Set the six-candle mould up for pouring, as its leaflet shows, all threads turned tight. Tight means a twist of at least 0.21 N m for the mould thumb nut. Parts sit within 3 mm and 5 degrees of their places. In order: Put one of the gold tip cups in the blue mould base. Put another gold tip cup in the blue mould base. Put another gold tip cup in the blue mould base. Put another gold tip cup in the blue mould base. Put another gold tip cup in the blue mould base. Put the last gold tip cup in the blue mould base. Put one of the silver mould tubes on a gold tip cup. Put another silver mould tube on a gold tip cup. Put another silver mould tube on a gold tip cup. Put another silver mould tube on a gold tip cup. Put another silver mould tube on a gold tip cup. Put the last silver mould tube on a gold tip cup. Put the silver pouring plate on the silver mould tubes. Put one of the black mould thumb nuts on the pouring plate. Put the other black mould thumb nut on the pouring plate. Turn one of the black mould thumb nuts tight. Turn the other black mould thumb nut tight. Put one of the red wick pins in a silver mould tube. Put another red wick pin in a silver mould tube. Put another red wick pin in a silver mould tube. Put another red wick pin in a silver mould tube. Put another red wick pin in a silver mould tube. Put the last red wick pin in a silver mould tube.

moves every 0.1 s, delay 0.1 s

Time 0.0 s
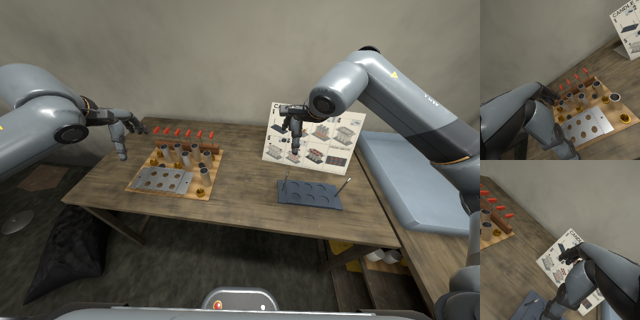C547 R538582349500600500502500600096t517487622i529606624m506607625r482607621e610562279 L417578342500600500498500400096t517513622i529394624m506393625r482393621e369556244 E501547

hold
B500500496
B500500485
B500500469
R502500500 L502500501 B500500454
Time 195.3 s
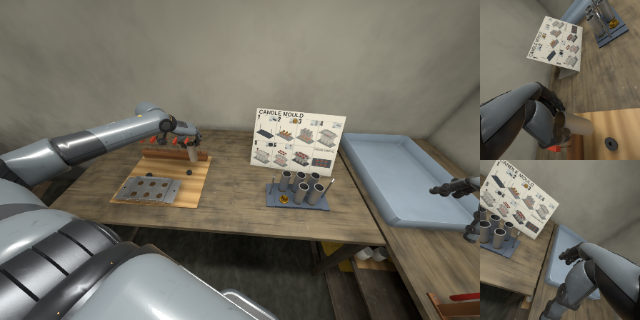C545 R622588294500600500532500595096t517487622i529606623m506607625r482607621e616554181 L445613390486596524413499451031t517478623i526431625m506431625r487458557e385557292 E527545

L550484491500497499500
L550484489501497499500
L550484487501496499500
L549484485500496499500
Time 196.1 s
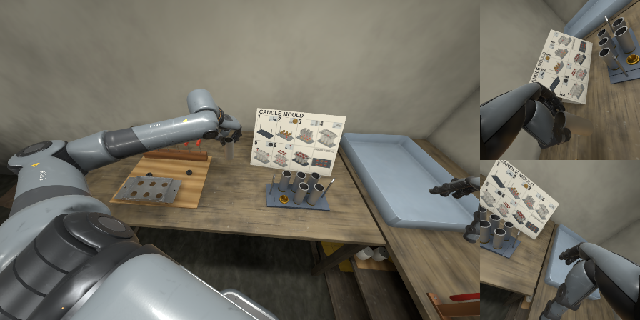C545 R622588294500600500532500595096t517487622i529606623m506607625r482607621e616554181 L489599379484596522419500442031t517478623i526431625m506431625r486458556e399564311 E527545

L546484477501496499500
L545485476501497499500
L545485474500497500500
L545488473500497500500
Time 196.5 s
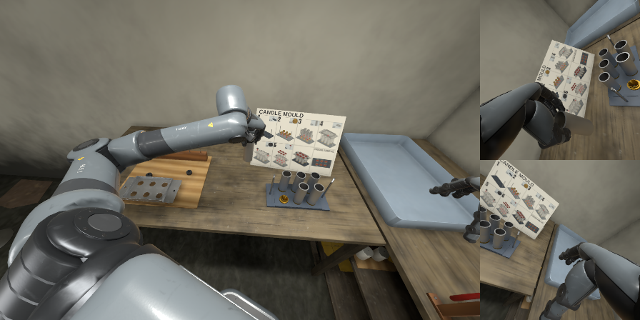C545 R622588294500600500532500595096t517487622i529606623m506607625r482607621e616554181 L509593368483596522422500437031t517478623i526431625m506431625r486458556e414571321 E527545

L545492472500497500500
L544501472500497500500
L542510473500497500500
L538523475499497499500e537509505
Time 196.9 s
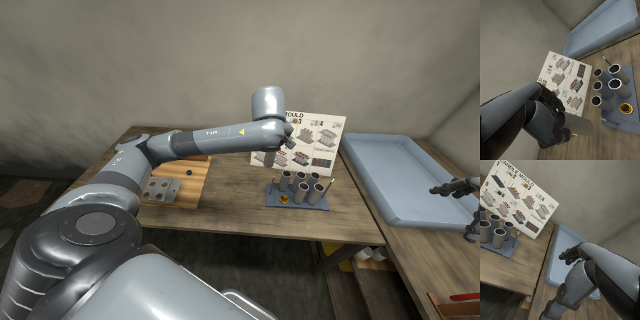C545 R622588294500600500532500595096t517487622i529606623m506607625r482607621e616554181 L529590356481596521426500433031t517478623i526431625m506431625r486458556e434574329 E527545

L532534480
L523543485500498500500
L516548490500498500500
L509549494500498499500
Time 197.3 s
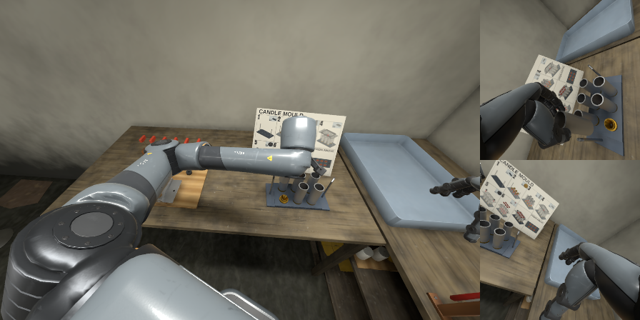C545 R622588294500600500532500595096t517487622i529606623m506607625r482607621e616554181 L543604347480596520429499430031t517478623i526431625m506431625r486458556e447579330 E527545

L504544496
L501535498t503482496r500499500
L500522499e498505497
L500511500
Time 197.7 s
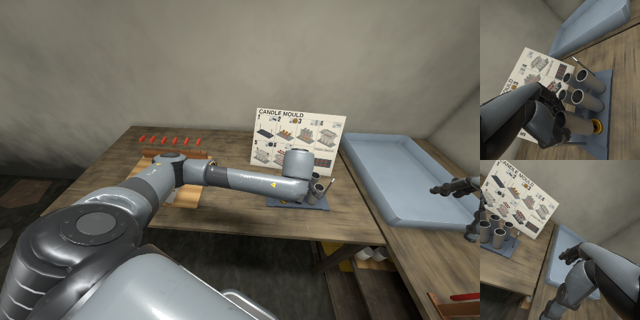C545 R622588294500600500532500595096t517487622i529606623m506607625r482607621e616554181 L546623345480596519430500429031t517478623i526431625m506431625r486458556e448587326 E527545

L500503500
hold
hold
hold
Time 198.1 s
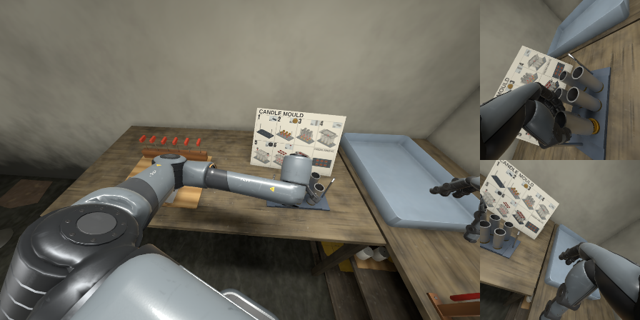C545 R622588294500600500532500595096t517487622i529606623m506607625r482607621e616554181 L546626345480596519430500429031t518478623i526431625m506431624r486457556e448588326 E527545

L500502501498500498500
L500505501497500496500
L500507501
L500507500
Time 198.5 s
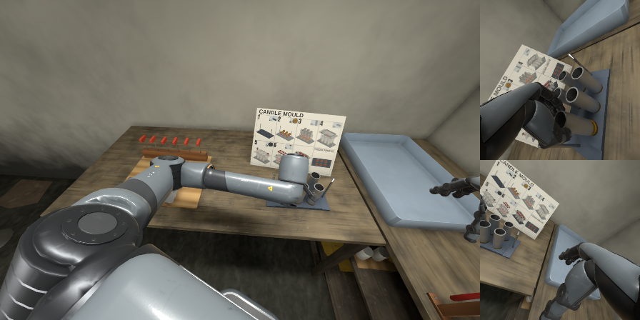C545 R622588294500600500532500595096t517487622i529606623m506607625r482607621e616554181 L546627345484597517430501429031t518478623i526431625m506431624r486457556e446588325 E527545

L500508500
L500508500
L500505499
hold
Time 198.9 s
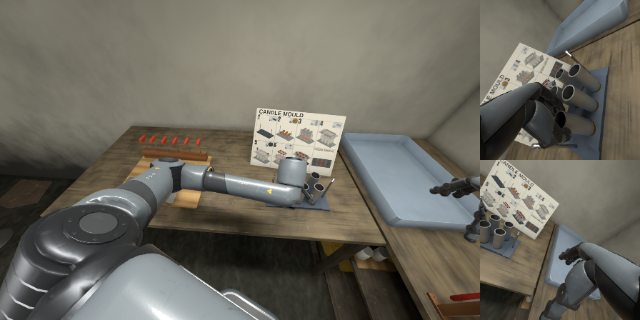C545 R622588294500600500532500595096t517487622i529606623m506607625r482607621e616554181 L546631346484597517430501429031t518478623i526431625m506431624r486457556e446590325 E527545

L499501500
hold
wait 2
L500500500e501514491
Le504530480
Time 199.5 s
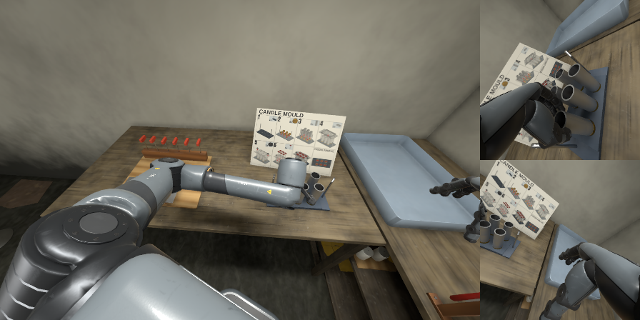C545 R622588294500600500532500595096t517487622i529606623m506607625r482607621e616554181 L546631346484597517430501429031t518478623i526431625m506431624r486457556e446590324 E527545

L500500500e507535474
L500500501e509533472
L500499501e511530471
Lt501483497i499509498m500507498e513528470
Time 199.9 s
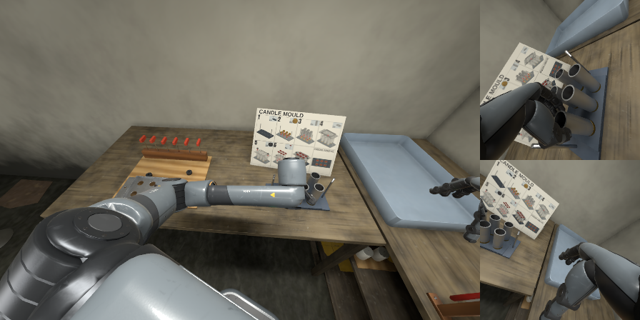C545 R622588294500600500532500595096t517487622i529606623m506607625r482607621e616554181 L546631345484597516430500429031t518478623i526431625m506431624r486457556e448604314 E527545

Lt500493499i500504499m500503499e510519478
Lt500501500i500499500m500499500
hold
Lt500501500i500498500m500498500
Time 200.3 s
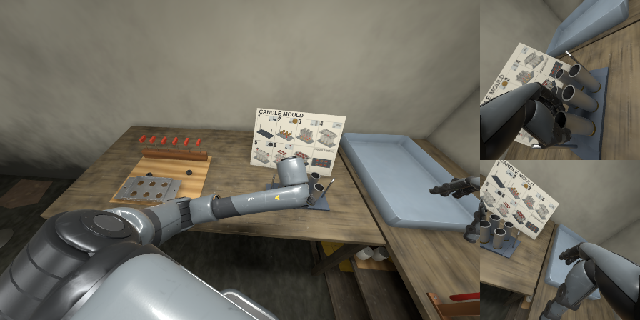C544 R622588294500600500532500595096t517487622i529606623m506607625r482607621e616554181 L546631345484597516430500429033t517479624i526430625m506430625r486457556e452612305 E527545

Lt500502500i500498500m500498500
L500500500t500504500i500496500m500496500
Lt500509500i501490500m500490500r500502504
Lt500513500i501486500m500486500r500503506
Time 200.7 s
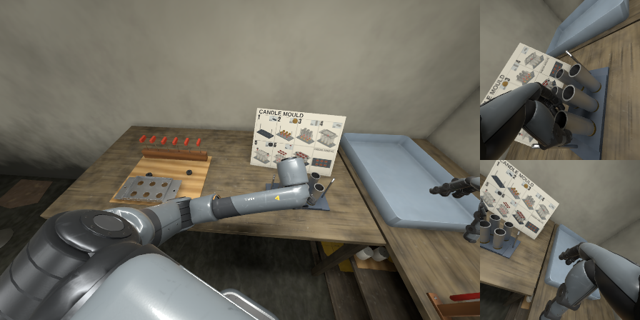C545 R622588294500600500532500595096t517487622i529606623m506607625r482607621e616554181 L546631345484597516430500429040t517483624i526426625m506426625r486457556e452612305 E527545

Lt500516500i502483500m500483500r500502507
Lt500517500i502483500m500483500r500501506
Lt500511500r500500504
Lr500500503
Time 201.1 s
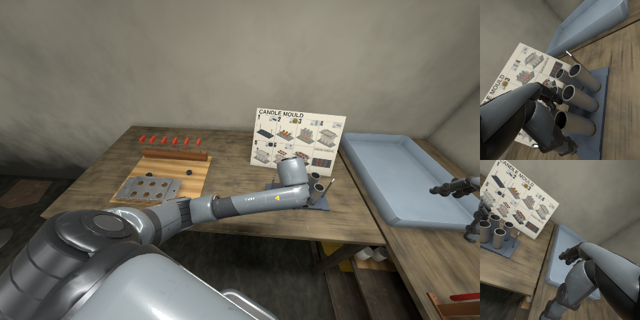C545 R622588294500600500532500595096t517487622i529606623m506607625r482607621e616554181 L546631345484597516430500429079t517501624i528406625m506406625r487460564e452612305 E527545

hold
hold
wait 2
L499493500
L498483501
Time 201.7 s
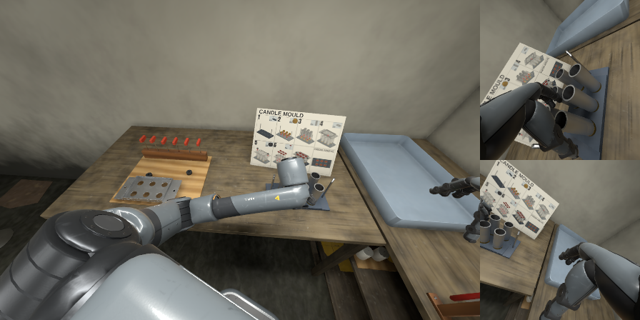C545 R622588294500600500532500595096t517487622i529606623m506607625r482607621e616554181 L546631345483597516430500429085t517504624i528403625m506403625r487460567e452612305 E527545

L488478504500499499500
L473479509500498499500
L461487513500497499500
L453497516500496499500
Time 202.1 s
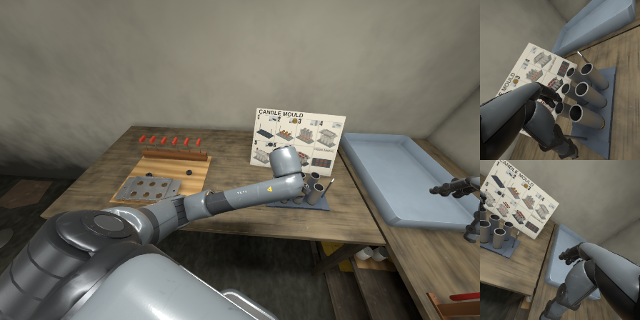C545 R622588294500600500532500595096t517487622i529606623m506607625r482607621e616554181 L538622348485597516431501428085t517504624i528403625m506403625r487460567e449611307 E527545

L451505517500495499500
L451507517500494498500
L452507517499494498500
L451507517499493498500
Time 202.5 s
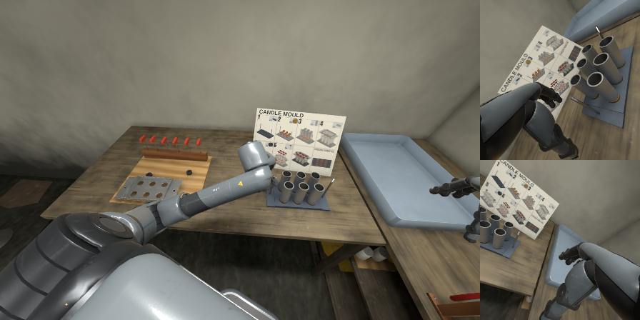C545 R622588294500600500532500595096t517487622i529606623m506607625r482607621e616554181 L517624356486598515437503422085t517504624i528403625m506403625r487460567e432612301 E527545

L451507516500493498500
L451508515500493498500
L451507514500492498500e469493478
L450507512500492498500
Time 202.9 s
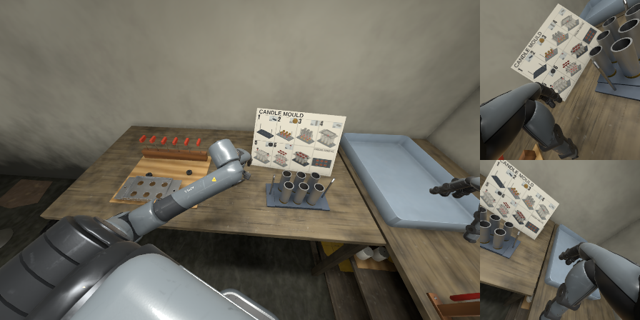C545 R622588294500600500532500595096t517487622i529606623m506607625r482607621e616554181 L495628363489599513446504416085t517504624i528403625m506403625r487460567e417611292 E527545

L449507511500492497500
L449508509500491497500
L449508507500491498500
L448508506499492498500
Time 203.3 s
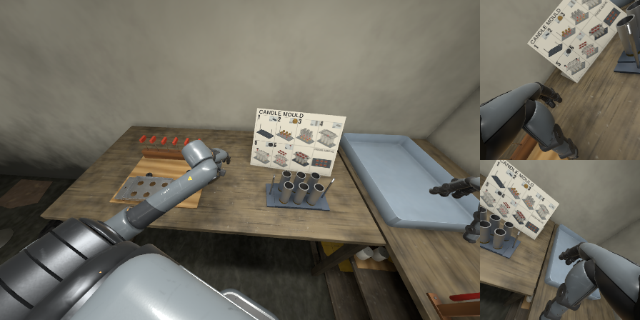C545 R622588294500600500532500595096t517487622i529606623m506607625r482607621e616554181 L473631367492599511457506410085t517504624i528403625m506403625r487460567e405608281 E527545

L448507504499492498500
L448507502500492497500
L449508500500492497500
L448508499500492498500
